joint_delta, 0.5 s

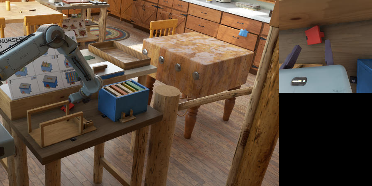R joints -11 61 -14 89 48 69 18, 617 142 53, -7 63 -77, 100 10 -1, 71. Torso joints 580. Base. Camera -177 -1152 852, 63 65 -43, 75 -65 10

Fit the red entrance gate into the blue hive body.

R489535519498550459482500 B500500500
